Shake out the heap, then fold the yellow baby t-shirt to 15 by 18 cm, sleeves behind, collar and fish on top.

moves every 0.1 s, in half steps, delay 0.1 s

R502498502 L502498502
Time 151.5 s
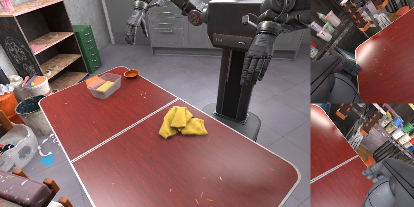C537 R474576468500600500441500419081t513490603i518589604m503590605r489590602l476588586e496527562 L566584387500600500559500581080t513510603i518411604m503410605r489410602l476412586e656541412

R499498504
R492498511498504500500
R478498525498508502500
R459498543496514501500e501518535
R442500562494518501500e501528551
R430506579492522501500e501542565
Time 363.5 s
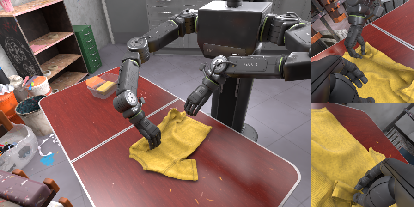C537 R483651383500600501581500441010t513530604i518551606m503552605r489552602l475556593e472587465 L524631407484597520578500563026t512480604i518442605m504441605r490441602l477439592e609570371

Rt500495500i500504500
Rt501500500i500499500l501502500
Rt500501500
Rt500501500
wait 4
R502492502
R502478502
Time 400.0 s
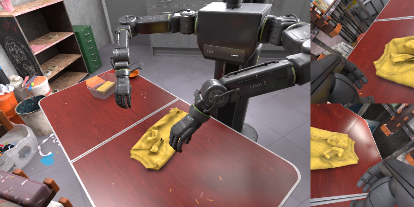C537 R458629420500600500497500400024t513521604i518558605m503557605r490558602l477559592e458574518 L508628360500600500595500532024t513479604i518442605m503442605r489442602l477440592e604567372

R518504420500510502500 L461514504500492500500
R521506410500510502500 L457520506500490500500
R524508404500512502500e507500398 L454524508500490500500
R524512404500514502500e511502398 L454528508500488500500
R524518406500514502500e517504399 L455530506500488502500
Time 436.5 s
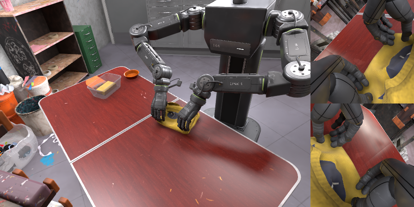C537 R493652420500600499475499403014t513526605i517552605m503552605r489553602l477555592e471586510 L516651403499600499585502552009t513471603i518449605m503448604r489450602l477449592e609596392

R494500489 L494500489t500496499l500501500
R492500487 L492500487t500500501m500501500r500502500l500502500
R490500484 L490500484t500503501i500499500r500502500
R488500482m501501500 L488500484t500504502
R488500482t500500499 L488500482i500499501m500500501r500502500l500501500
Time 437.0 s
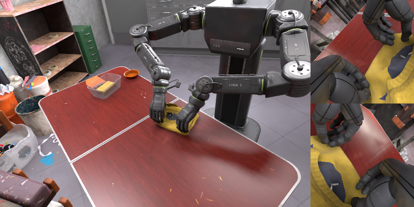C537 R492652418500600499476499403014t513526605i517552605m503552605r489553602l477555592e471586508 L515651401499600499585501552002t513466602i518452604m503450604r489453602l477452592e608596392

R486500482 L486500482t500503501i500499501
R488500482 L486500482500500500500t500502501l500501500
R486500482t499499500 L487500480r500501500l500502500
R488500482t500501500i500499500m499500500r500496500l500495500 L488500482
R488500482t500506499i500497499m499498500r500495500l500494500 L488500482r500501500
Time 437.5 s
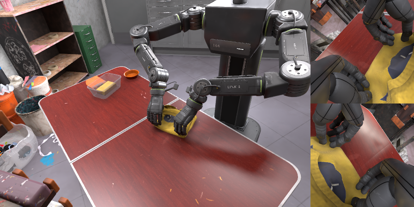C537 R489652414500600499476499403014t513526604i517552605m504552605r489553602l477555592e472586506 L512651397499600499585501552005t513469604i518452605m503450605r489455602l477453592e606596392

R488500482t501511497i500494498m500497499 L488500482
R488500482r500497500 L490500484
R490500484t501505499i500498500l500499500 L492500485
R492500487t500499501i500501501r500498500l500499500 L494500487
R493500491t499497502m500501501 L494500489
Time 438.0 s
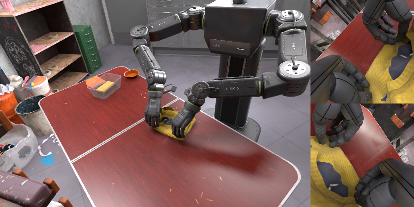C537 R486652411500600499475499403001t514534602i517547604m504549604r489547603l477549592e472586503 L510651394499600499585501552005t513469604i518452605m503450605r489456602l477454592e604596393

Rm500500501r500498499l500498500
R498500498t499497501
Rr500498500l500498500
hold
R502500500
Rt500498501i500501501
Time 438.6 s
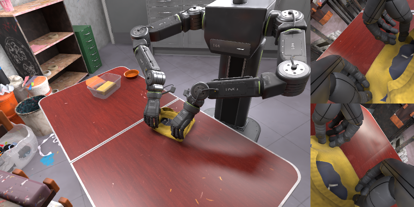C537 R485652410500600499475499403005t513531604i517548604m504549605r489544602l477546592e473586502 L509651393499600499585501552005t513469604i518452605m503450605r489456602l477454592e603596393

hold
Lt500501500
Rr500499500l500499500
R502498500
R502492500500494500500t500496500i500504500m499503500r500504500l500504501 L502502500
R502486500500490500500t500491501i500509501m499508501r500513500l500512501 L502504500
R504478501502484500500t500489500i500512500m500511500r500517500l500515500
R504474501502480500500t500490500r500512500l500510499
R504472501502476500500t500494500m500505500r500507500l501506499
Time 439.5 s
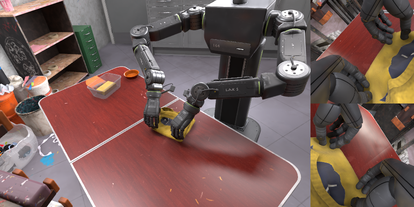C537 R486651409500600499479499402019t513524605i517555606m503555605r489554603l476555593e472585503 L509652393499600499585501552006t513470604i518452605m503450605r489456602l477454592e603596393

R504474501500474500500l501504500
R504478501500472500500
R506484501500470500500l500502500
R506490503500468500500
R508492501500466500500
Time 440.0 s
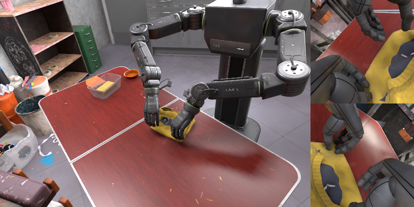C537 R486647409500600500496500400030t513517605i517560605m503560605r489561603l477563592e472582503 L509652393499600499585501552006t513470604i518452605m503450605r489456602l477454592e603596393

R510494501500464500500
R510496501500464500500
R510496501500462500500
R510496501500462500500
R510498503500462500500
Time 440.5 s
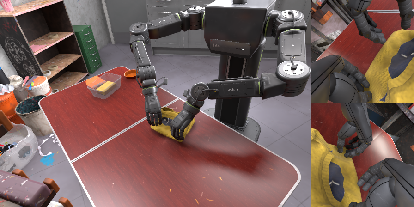C537 R488646410500600500520500402030t513517605i517560605m503560605r489561603l477563592e472582503 L509652393499600499585501552006t513470604i518452605m503450605r489456602l477454592e603596393

R512498504500462500500
R512498504500462500500e505512491
R512498502500462500500e506510485
R512498502500464500500
R512498502500464500500
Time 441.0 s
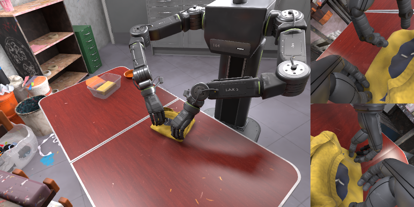C537 R489645410500600500544500410030t513517605i517560605m503560605r489561603l477563592e473584502 L509652393499600499585501552006t513470604i518452605m503450605r489456602l477454592e603596393

R512498504500466500500
R510498503500468500500
R512498504500470500500
R510500503500470500500
R510508503500472500500
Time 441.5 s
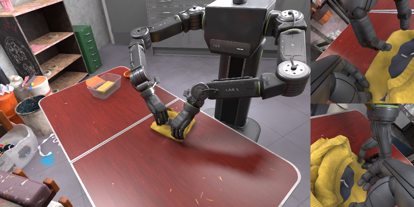C537 R491645410500600500563500422030t513517605i517560605m503560605r489561603l477563592e474586499 L509652393499600499585501552006t513470604i518452605m503450605r489456602l477454592e603596393

R508516503500476500500
R508524503500480500500
R508524503500482500500
R506518501
hold
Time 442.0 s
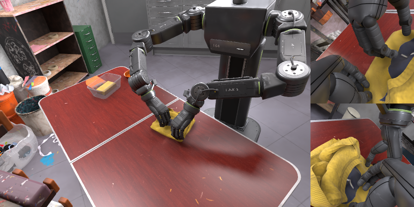C537 R492648411500600500574500433030t513517605i517560605m503560605r489561603l477563592e475590497 L509652393499600499585501552006t513470604i518452605m503450605r489456602l477454592e603596393

hold
hold
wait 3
R503498505
R507498509
R510498516
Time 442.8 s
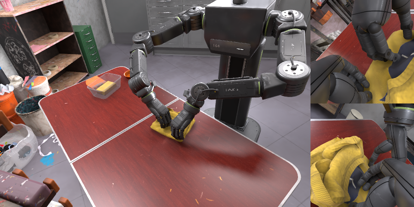C537 R493650411500600500576500435030t513517605i517560605m503560605r489561603l477563592e476591496 L509652393499600499585501552006t513470604i518452605m503450605r489456602l477454592e603596393

R514498518
R515498522
R517498523
R517498525e492490515
R519498525e492488515
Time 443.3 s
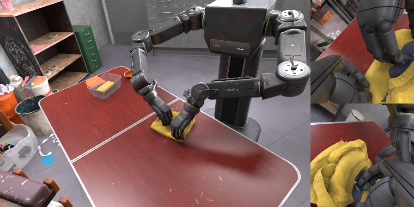C537 R495650414500600500576500435030t513517605i517560605m503560605r489561603l477563592e474590499 L509652393499600499585501552006t513470604i518452605m503450605r489456602l477454592e603596393

R520498527e491490517
R522498527e493496519
R522496529
R522496529
R522496531
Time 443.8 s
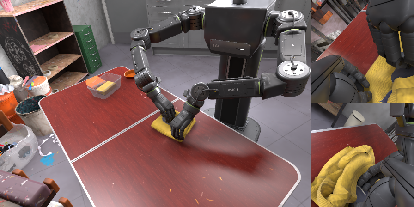C537 R498649419500600500576500435030t513517605i517560605m503560605r489561603l477563592e473588504 L509652393499600499585501552006t513470604i518452605m503450605r489456602l477454592e603596393

R524496532
R524496532
R524498532
R524498532
R524500532
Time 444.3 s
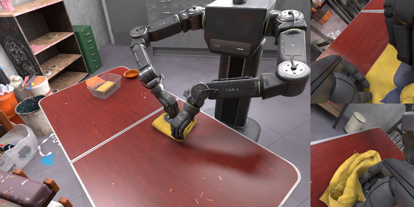C537 R503649425500600500576500435030t513518605i517560605m503560605r489561603l477563592e471588509 L509652393499600499585501552006t513470604i518452605m503450605r489456602l477454592e603596393

R524500530
R524502530
R522502527
R520502527
R519502525
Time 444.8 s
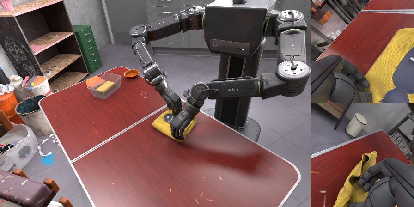C537 R507649430500600500576500435030t513518605i517560605m503560605r489561603l477563592e470587513 L509652393499600499585501552006t513470604i518452605m503450605r489456602l477454592e603596393

R519502525
R517504523
R517504521e499496506
R516502518
R514502516
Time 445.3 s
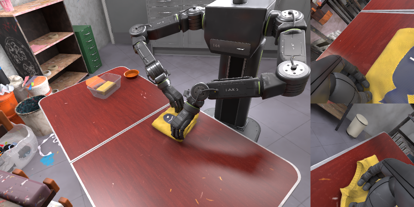C537 R510650435500600500576500435030t513518605i517560605m503560605r489561603l477563592e470587516 L509652393499600499585501552006t513470604i518452605m503450605r489456602l477454592e603596393

hold
hold
hold
hold
R502488500 L502490500
R502478500 L502478500
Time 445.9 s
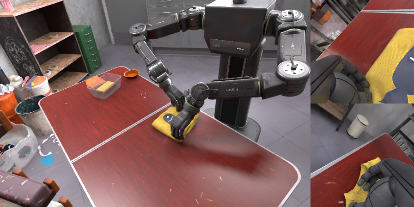C537 R511650437500600500576500435030t513518605i517560605m503560605r489561603l477563592e470587518 L509652393499600499585501552006t513470604i518452605m503450605r489456602l477454592e603596393

R502464500 L502466500500500498500
R502458502 L502458500
R504458503 L502456502502498498500
R504462503 L500458502t500504500i500497500m500498500r500492500l500494500
R502472500 L502472502i500496500m500497500l500491500
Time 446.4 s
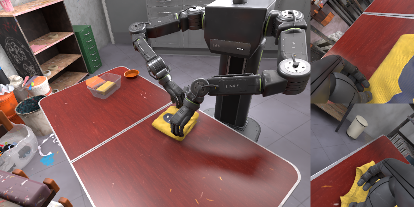C537 R511645437500600500576500435030t513518605i517560605m503560605r489561603l477563592e469584518 L509646393500600499585500552006t513470604i518451605m503450605r489456602l477454592e603593393

L502484500r500492500
hold
hold
hold
R495488505500504500500t500498500i500503500m500503500r500503500l500503500 L511486496t500504500i500497500m500497500r500497500l500496500
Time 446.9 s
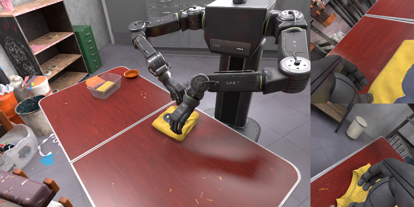C537 R511641437500600500576500435030t513518605i517560605m503560605r489561603l477563592e469583519 L509643393500600500585500553013t513474604i518447605m503447605r489447602l477445592e603592392

R488478512500510500500t500492500i500509500m500509500r500508500l500507500 L519476493t499509500i500491500m500491500r500491500l500491500
R479466519500516500500t500487500i500514500m500514500r500512500l500511500 L530464488t500514500i500486500m500486500r500489500l500489500
R472458524502522500500t500483500i500517500m500517500r500517500l500513498 L539456485t500517500i500483500m500485500r500486501l500483500
R463454529502526500500t500482499i500517500m500518500r500516499l500513496 L547452481t500519500i500482500m500483500r500483500l500483498
R459454532500528500500t500483498i500515499m500516500r500517499l500513494 L554450478t500519500i500483500m500481500r500481500l500483496e551470481
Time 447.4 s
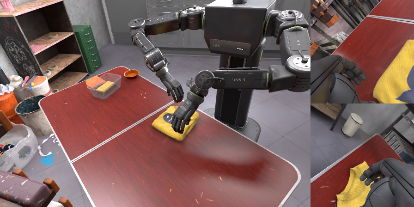C537 R508637440500600500571500429061t513503605i517577605m503576605r489576603l477576591e469581523 L513638391500600500585500553044t513489604i518431605m503432605r489433602l477429592e607590391

R452456536500532502500l500509496 L562454477500502500500t500519499i500485500m500480500r500482500l500490496e561470481
R448462539500534502500i500504499e504478567 L566458475
R443466542500536500500l500502499 L572464474500504500500i500493499r500493500l499494497
R441470546500536500500 L576466475r500496499l499495497
R438474548500538500500 L580470475500504498500
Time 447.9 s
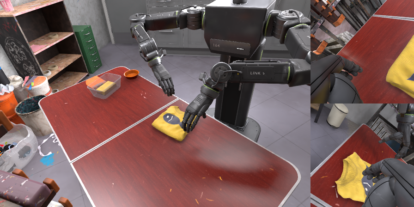C537 R498629447500600500553500416081t513489603i517589604m503589605r489590602l477587586e469577536 L524630386499600500586501552080t513511603i518412605m503410605r489412603l477415587e619584387

R438476550502538500500 L580472475500504498500l500498499
R438480550502538500500 L582476476500504498500
R440482550502536500500 L580480475500504500500
R442486548500532500500 L578484479500504500500
R445490545500530500500 L572488480500504500500
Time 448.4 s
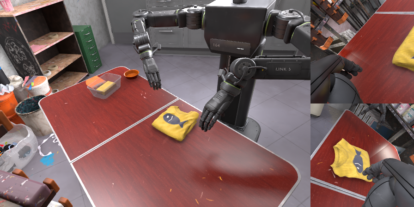C537 R486625456500600501531500405081t513489603i518589604m503589605r489590602l477587586e473576550 L540625381500600499587501550080t513511603i518412605m503410605r489410602l477412586e634582386

R452492539500526500500 L565492483
R459496532500522502500 L557494486
R473498522 L540496490
hold
hold
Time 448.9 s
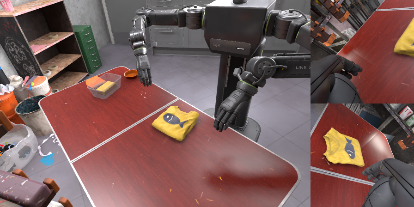C537 R478624462500600500517500401081t513489603i517589604m503589605r489590602l477587586e476576559 L550624378500600499588501548080t513511603i518412605m503410605r489410602l477412586e646581387

hold
hold
R502498502
hold
hold
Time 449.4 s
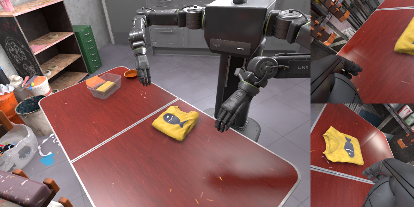C537 R477624463500600500516500401081t513489603i518589604m503589605r489590602l477587586e477576559 L551624378500600500588500548080t513511603i518412605m503410605r489410602l477412586e647581388

hold
R502498502
hold
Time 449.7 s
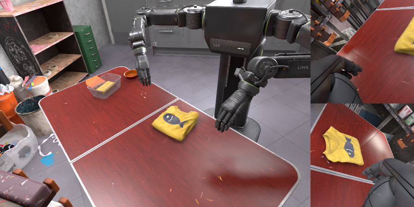C537 R477624463500600500516500401081t513489603i518589604m503589605r489590602l477587586e477576559 L551624378500600500588500548080t513511603i518412605m503410605r489410602l477412586e647581388

hold
hold
hold
hold
hold
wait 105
done
